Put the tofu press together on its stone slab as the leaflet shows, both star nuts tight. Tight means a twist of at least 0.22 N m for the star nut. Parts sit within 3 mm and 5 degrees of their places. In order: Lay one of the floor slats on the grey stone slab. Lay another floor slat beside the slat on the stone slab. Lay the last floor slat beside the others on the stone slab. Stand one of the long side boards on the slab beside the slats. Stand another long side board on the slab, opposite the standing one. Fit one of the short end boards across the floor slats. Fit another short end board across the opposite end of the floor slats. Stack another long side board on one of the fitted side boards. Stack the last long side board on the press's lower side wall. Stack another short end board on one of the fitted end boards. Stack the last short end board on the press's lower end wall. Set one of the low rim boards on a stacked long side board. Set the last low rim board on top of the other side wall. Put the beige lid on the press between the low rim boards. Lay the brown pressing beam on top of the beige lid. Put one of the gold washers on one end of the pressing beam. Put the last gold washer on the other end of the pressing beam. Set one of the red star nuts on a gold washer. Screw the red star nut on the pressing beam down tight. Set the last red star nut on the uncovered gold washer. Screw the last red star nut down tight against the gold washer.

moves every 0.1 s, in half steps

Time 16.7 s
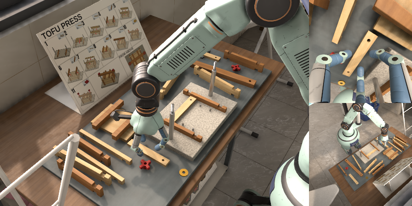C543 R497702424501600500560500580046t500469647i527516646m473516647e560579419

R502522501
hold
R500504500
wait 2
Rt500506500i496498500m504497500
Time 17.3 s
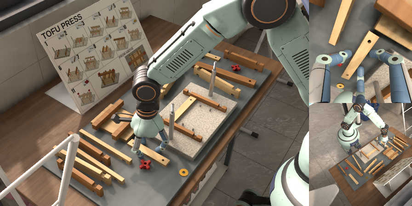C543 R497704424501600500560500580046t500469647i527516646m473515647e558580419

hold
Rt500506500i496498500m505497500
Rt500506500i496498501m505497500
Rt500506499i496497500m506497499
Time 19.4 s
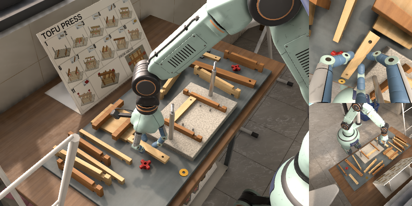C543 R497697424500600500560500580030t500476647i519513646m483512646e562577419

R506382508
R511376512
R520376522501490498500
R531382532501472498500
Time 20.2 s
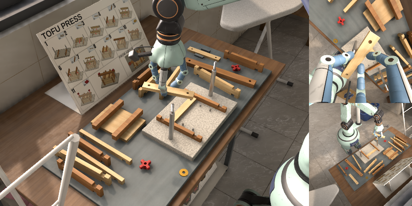C543 R513653439500600500519500598030t500475647i519512646m483511647e592564417

R574526574501426498500
R564556565501424498500
R554582552501424498500
R539602539503424499500
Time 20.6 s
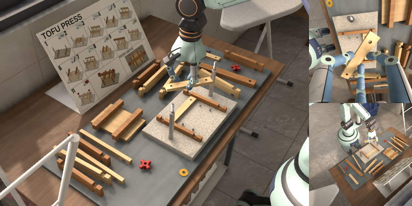C543 R527664453500600499463501593030t500475647i519512646m483511647e595563417

R527612526503428499500
R518616515503434499500
R510604508502448501500
R503574503502468501500
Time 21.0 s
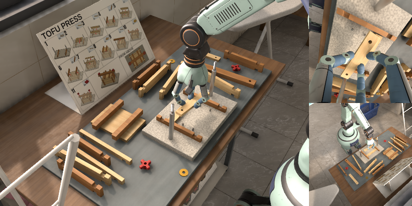C543 R531688457501600500424501565030t500475647i519512646m483511647e585567423

R502542501500484500500
R503518499
hold
hold
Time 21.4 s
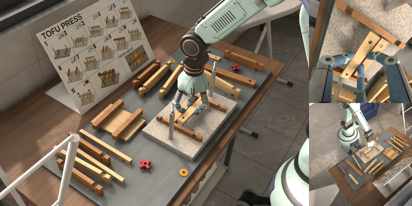C543 R531693457501600499420501559030t500475647i519512646m483511647e582568425

R498508499504498501500
R498516499506496502500
R501514498504496501500
R501508498
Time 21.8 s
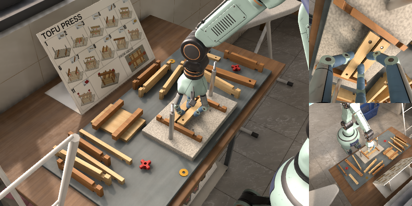C543 R531695457500600502418499558030t500475647i519512646m483511647e581569426

R500504500
hold
hold
hold
R500500500498500499500
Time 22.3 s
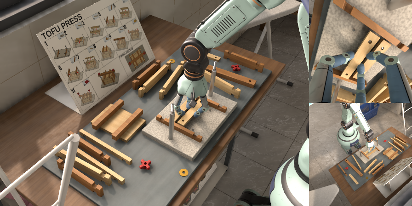C543 R531696457500600502418498557030t500475647i519512646m483511647e581569426

R500504500
R500506500
R501508498
hold
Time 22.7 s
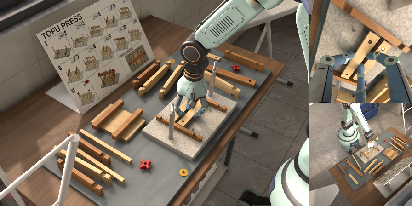C543 R531697456500600501418499557030t500475647i519512646m483511647e580569426

hold
hold
Rt500503499i500498499m500498499
R499500502t500501500i499500500m501500500
Rt500498500i502501500m498501500
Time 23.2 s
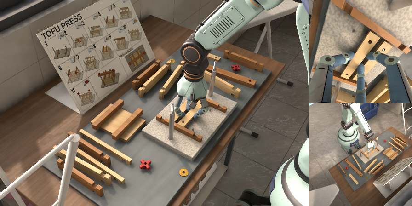C543 R531697456500600501418499557030t500475647i519513646m483512647e580569426

Rt500496500i504502500m496502500
Rt500495499i506503500m491504500
Ri507503501m491504500
Rt500499500i507503501m491504500
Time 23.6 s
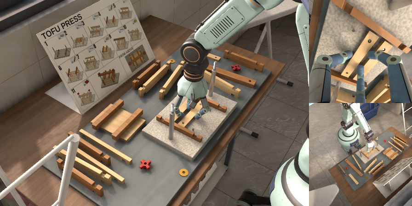C543 R531697456500600501418499557040t500470646i524514646m477513646e580569426

Rm493504500
R500494500i505503501
R500480500m496504501
R500478500i500501501m500501501
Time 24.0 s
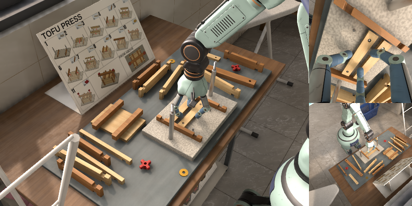C543 R531695456500600502418499557049t500470647i529516647m471517646e581569426

Ri497499500m503499501
R500498500i496498500m504498500
hold
hold
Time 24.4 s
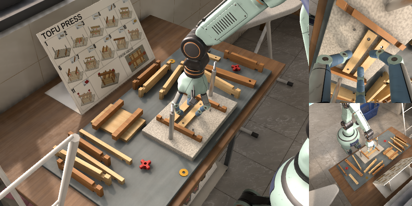C543 R531694456500600501418499557045t500470647i526515647m474515647e582568425

R498488518500506500500t500488500i510506500m490506500
R496478541500514500500t500486500i512507500m488507500
R493480576500524500500
R491490605500534500500
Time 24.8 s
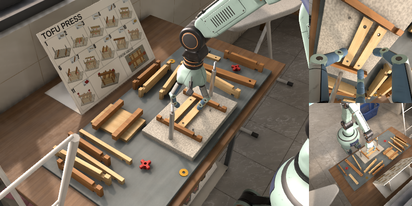C543 R530690465500600501424499565068t500458647i536521647m464521647e582569427

R494498623500542500500
R499500626500548500500
R507500625500550500500
R518502627500554500500
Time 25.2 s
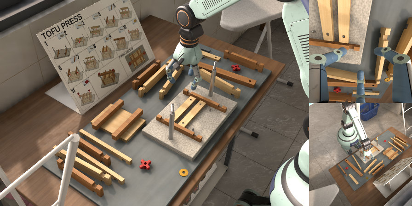C543 R530690492500600500451500587072t500456647i538522647m462522647e576576440

R530502622502556501500
R544502619503556499500
R560500609503556499500
R574500604502556501500
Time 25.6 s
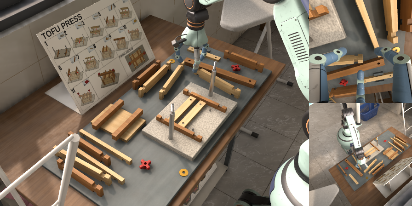C543 R540690518501600499492501600072t500456647i538522647m462522647e577584454

R584500593502554501500
R593500585502552501500
R600500577502550501500
R604502574501546498500
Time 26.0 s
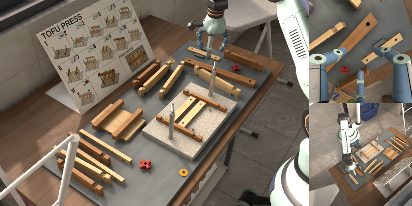C543 R560690537500600499532501595072t500456647i538522647m462522647e584589464

R595512562501540498500
R585526553503534499500
R555534532502522501500
R523534512500512500500
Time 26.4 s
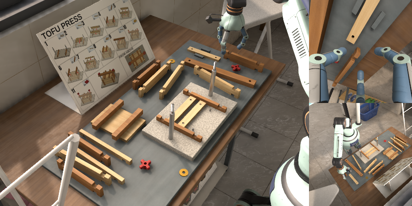C543 R577695548500600499554501584072t500456647i538522647m462522647e590594472

R507524505
hold
hold
hold
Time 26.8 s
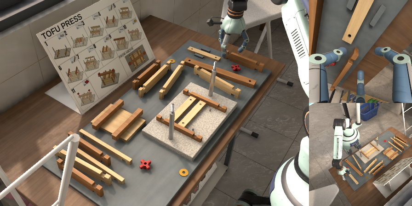C543 R578698549500600499556501583072t500456647i538522647m462522647e591595473

R494512498
R490524499502500501500
R492524499
R496518499
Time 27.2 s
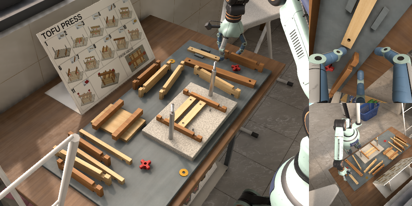C543 R577702548500600500556500583072t500456647i538522647m462522647e590597474

R492512506
R483504511
R473502518
R465500522
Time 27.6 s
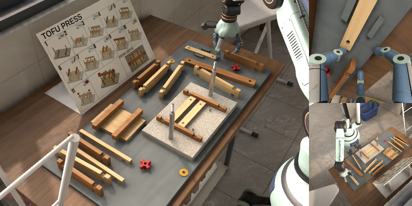C543 R572703551500600500556500583072t500456647i538522647m462522647e588600476

R462500525
R464500526
R464500524
R467500522
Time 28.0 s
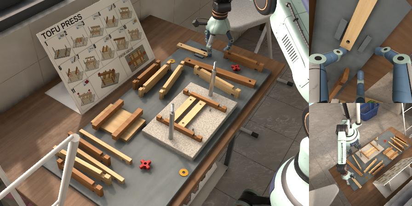C543 R564703557500600500556500583072t500456647i538522647m462522647e585606479

R473502518
R478500514
hold
R497498501
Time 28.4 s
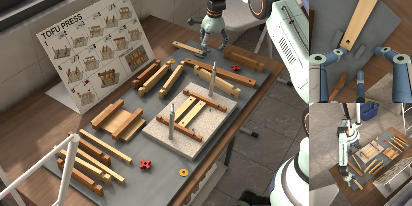C543 R561703559500600500556500583072t500456647i538522647m462522647e583610481

R503490499
R504480499
R503484499
hold
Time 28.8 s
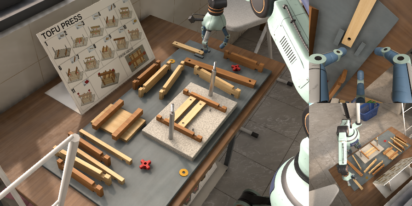C543 R561700559500600500556500583072t500456647i538522647m462522647e584609480

hold
hold
R496484501t500512500i489494500m510494500
R487470502
R458472506t500504500i497498500m504498500
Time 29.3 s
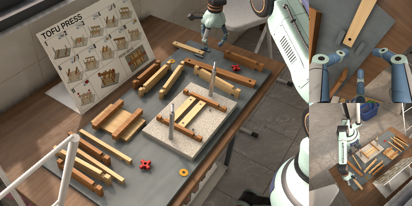C543 R560697559500600500556500583056t500465647i531518647m468518647e583608480

R428482513t500508498i490494497m510494497
R412494516t500503500i498498500m503498500
R414506515t500509498i488493497m511494497
R440516509t500499501i501500501m499501501
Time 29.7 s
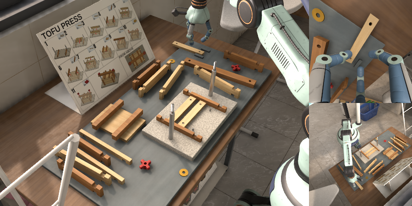C543 R543695562500600500556500583042t500471646i524514646m475515646e576621483

R469522504i503502501m498501501
R490514503499502502500
R497506501
hold
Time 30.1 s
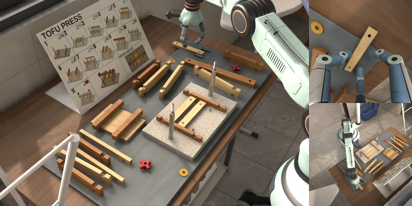C543 R539698563500600499557500582046t500469647i527516647m473515647e574627484

hold
R501514498500498500500
R503526499
R501528498
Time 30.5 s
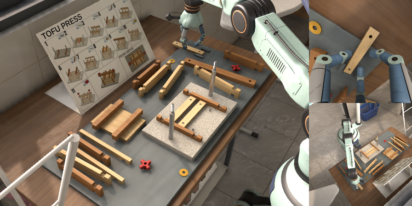C543 R539701563500600499556501583046t500469647i527516647m473515647e574627484

R500522500
R500514500
hold
hold
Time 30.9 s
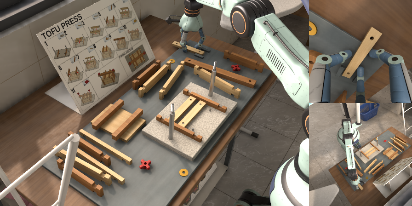C543 R539703563500600500556500583046t500469647i527516647m473515647e574628485

Rt500505500i495497500m504498500
hold
Rt500506500m504498500
Rt500505500i494497500m504497500
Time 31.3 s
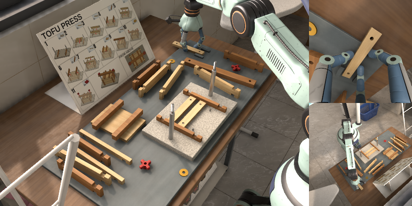C543 R539703563500600500556500583038t500475647i525514647m477514647e574628485

Rt500505500i494497499m504497500
Rt500501500i494497499m500499500
Ri493496499m499500500
hold
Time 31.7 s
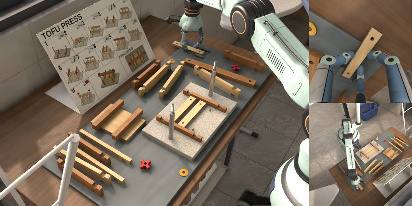C543 R539703563500600500556500583034t500476647i521513647m478513647e574628485

Ri495496500
Ri495496499
Ri494495499
Ri493495499
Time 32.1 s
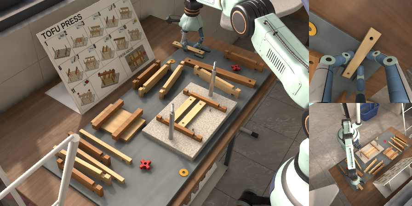C543 R539703563500600500556500583034t500475647i519512648m477513647e574627485

Rt500503499i497497498m501499499
Rt500506498i494495497m505497498
R501492498498498499500
R499470497498496499500
